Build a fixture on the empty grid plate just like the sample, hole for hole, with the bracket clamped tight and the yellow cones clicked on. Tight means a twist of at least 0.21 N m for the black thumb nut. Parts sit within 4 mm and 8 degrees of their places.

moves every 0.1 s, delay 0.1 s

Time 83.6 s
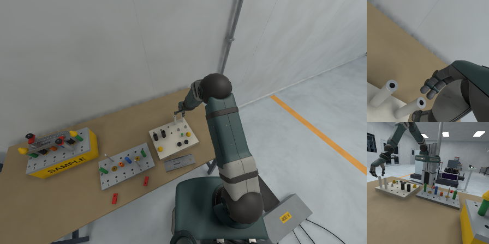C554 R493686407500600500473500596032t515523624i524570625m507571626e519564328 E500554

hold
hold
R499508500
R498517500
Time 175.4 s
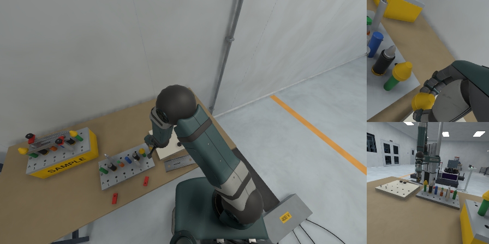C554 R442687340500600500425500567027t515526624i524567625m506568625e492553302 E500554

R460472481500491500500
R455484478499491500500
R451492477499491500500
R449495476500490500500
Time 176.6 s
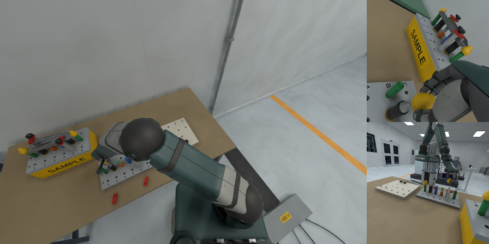C554 R382681313501600500406501534027t515526624i524567625m506568625e470567285 E500554

R472520486500497501500
R485517492500498501500
R494511497
R499506499
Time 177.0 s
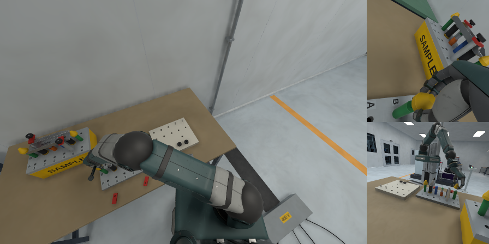C554 R374688309501600500405501530027t515526624i524567625m506568625e464576283 E500554

R500503499
hold
Rt505532488
hold
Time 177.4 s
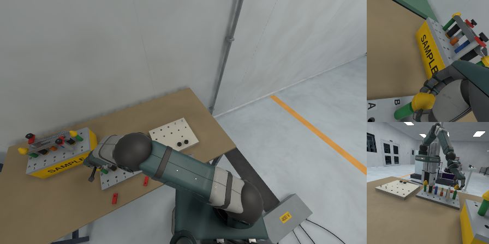C554 R374689308500600500405500531027t515526624i524567625m506568625e464576283 E500554

hold
R501501500500501501500
R501503499
R500504499500501501500
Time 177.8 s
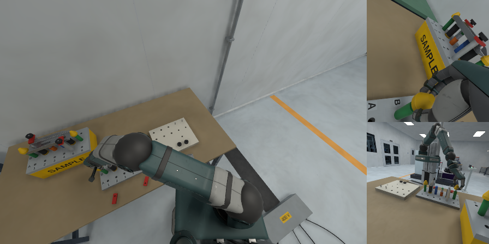C554 R374689308499600500405499531027t516526624i524567625m506567625e464576283 E500554

R500503500
R500502500
R500502500500500500500
R500503500
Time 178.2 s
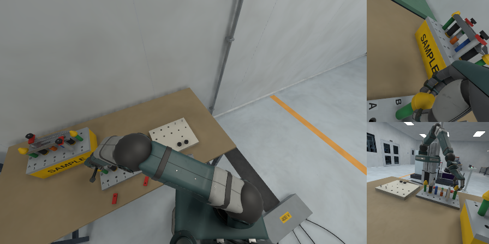C554 R374691308499600499405499532027t516526624i524567625m506567625e464577283 E500554

R500504500
R501506500
R501507500
R500507500
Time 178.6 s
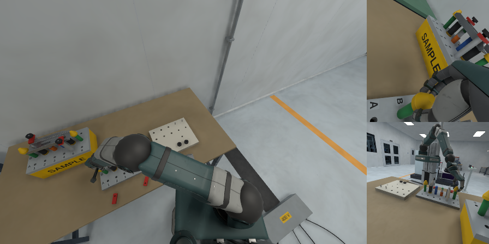C554 R374693308499600499405499532027t516526624i524567625m506567625e463579284 E500554

R500506500
R501508500
R501510500
R501510500
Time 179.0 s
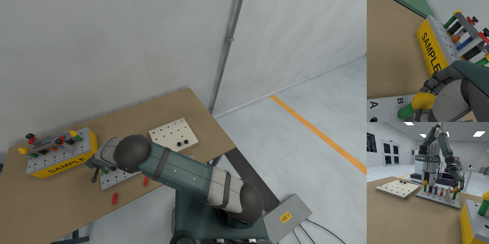C554 R373694308498600500405498532027t516526624i524567625m506567625e462580284 E500554

hold
hold
R501504500t502525492i498487497m500489496
R501501500t501509498i499496499m500496499
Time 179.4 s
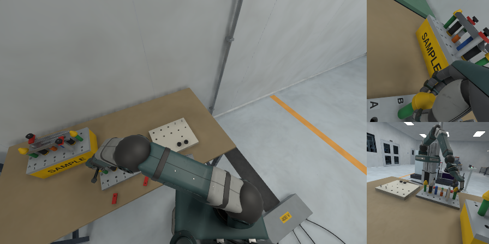C554 R373694308498600500405498532027t516525624i524567625m506567625e462580284 E500554

R500500500t500499500i500501500m500501500
Rt500497500i500503500m500503500
Rt500496500i500505500m500505500
R501499500t500484500i500517500m500517500
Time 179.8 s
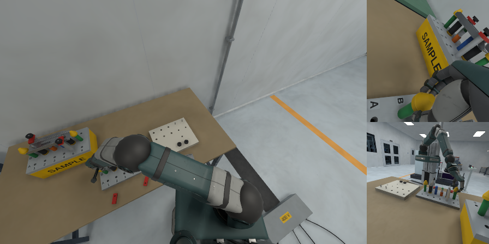C554 R373693308499600499405499532034t515522624i524571625m506571625e463579284 E500554

R500490500t500474500i500527500m500525500
R501480500t500476500i500523500m500523500
R506475500t500486499
R512474501501500499500t500496499
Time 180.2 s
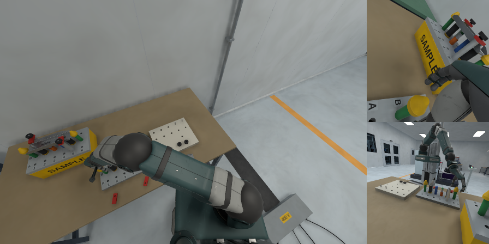C554 R374687308499600500405499532087t515496625i524598626m506597626e465574283 E500554

R524480502502499499500
R537487503503498499500
R546492503503498499500
R550494503503498498500
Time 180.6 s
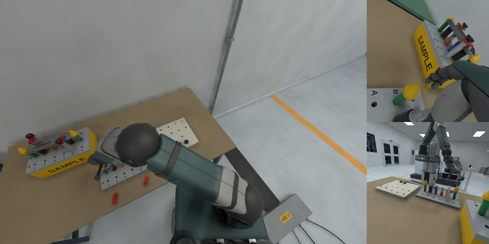C554 R388680309499600504404498530088t515495624i524598626m506598626e472562283 E500554

R551496504504498498500
R551497504504499498500
R552498504503499498500
R550500504503499497500
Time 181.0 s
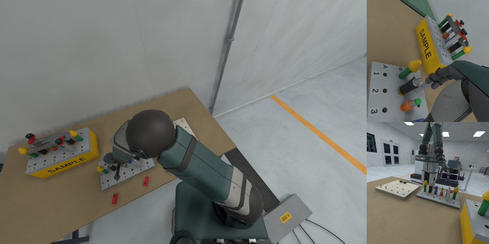C554 R410679311501600509404499528088t515495624i524598626m506598626e481551283 E500554

R541501504503499498500
R531502503502500498500
R517501502
R506501502
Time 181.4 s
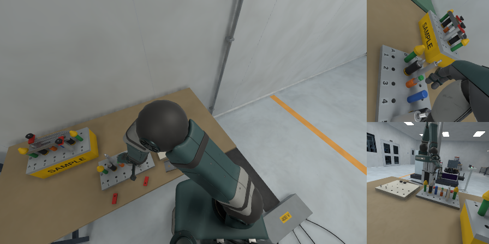C554 R423679312503599512404500527088t515495624i524598626m506598626e486547284 E500554

hold
hold
R501500501
B500500492
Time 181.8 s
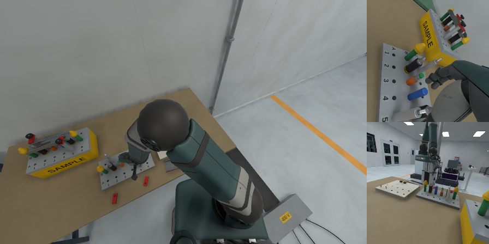C554 R424679312504599512404500527088t515495624i524598626m506598626e486548284 E500554

B500500476
B500500459
R501500501 B500500445
B500500436
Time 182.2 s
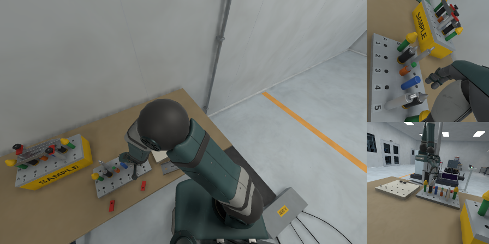C554 R424679312504599512404500527088t515495624i524598626m506598626e486548285 E500554

B500500431
B500500431
R501499501 B500500435
B500500445
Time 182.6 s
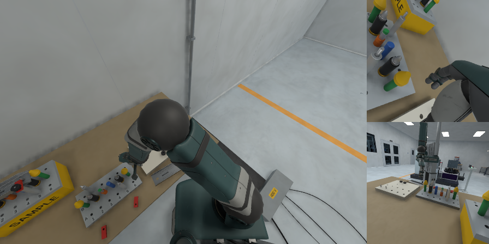C554 R424679312504599512404500527088t515495624i524598626m506598626e486547284 E500554

R500500500 B500500459
B500500476
R499500499 B498500490
B492500490
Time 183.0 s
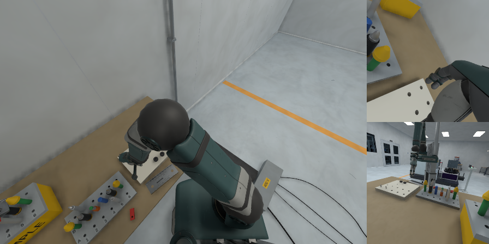C554 R424679312504599512404500527088t515495624i524598626m506598626e486547284 E500554

B481500478
B469501463
B459502451
R501499499 B451503441
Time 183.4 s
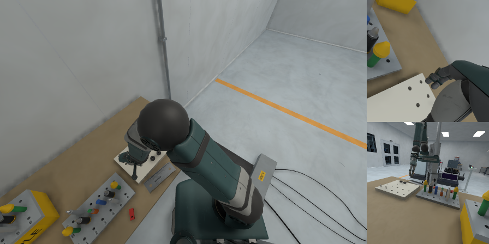C554 R424679312504599512404500527088t515495624i524598626m506598626e486548284 E500554

R501500500 B444503433
B439504428
B437504424
B437504425
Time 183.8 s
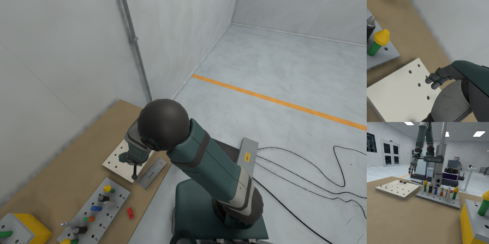C554 R424679312504599512404500527088t515495624i524598626m506598626e486547285 E500554

R500500501 B439504428
B444504432
B451503441
B459502452
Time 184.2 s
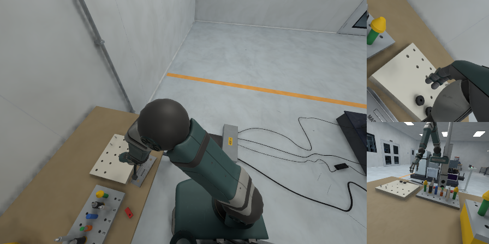C554 R424679312504599512404500527088t515495624i524598626m506598626e486547285 E500554

B469501465
B480501477
R500500501 B492501490
R499500500
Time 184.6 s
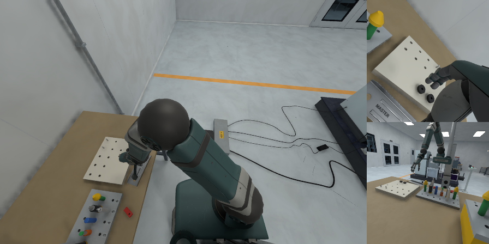C554 R424679313504599512404500527088t515495624i524598626m506598626e486547285 E500554

hold
R500500500
hold
hold
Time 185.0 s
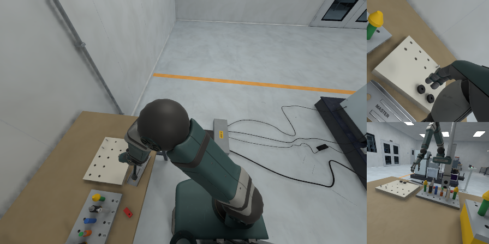C554 R424679312504599512404500527088t515495624i524598626m506598626e486547285 E500554

hold
R500509501 B500500500
R501519502500501500500
R501530504
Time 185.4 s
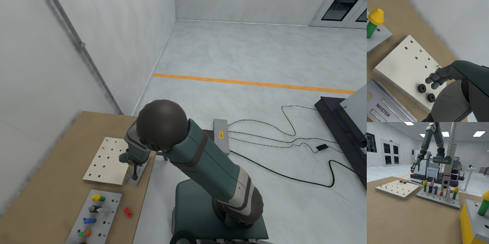C554 R424683313504599512404501528088t515495624i524599626m506598626e484550286 E500554

R501537506500501500500
R502538505500501500500
R502535504500501501500
R501526503500501501500
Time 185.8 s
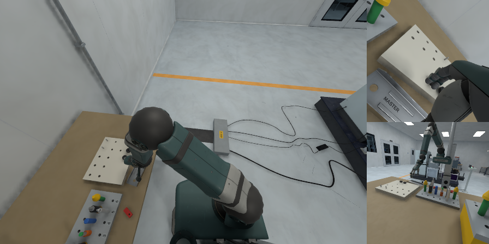C554 R425699314504599512404501529088t515495624i524599626m506598626e476562291 E500554

R501516502
R501509501
R500505500500500500500
R500502500
